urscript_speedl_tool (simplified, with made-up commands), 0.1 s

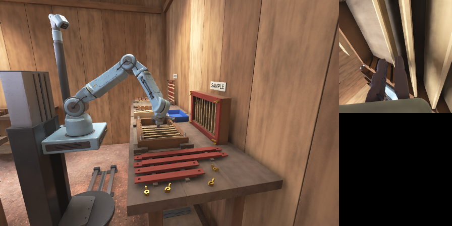R -73 316 979, -14 77 62, 17 64 -75, 14. Base. Camera 391, 0 23 97, 100 0 0

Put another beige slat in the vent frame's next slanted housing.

speedl(in_tool([-0.023, -0.162, 0.010, -0.19, -0.02, 0.01]), a=5)
rq_move(205)
set_base([0.000, 0.000, 0.00])
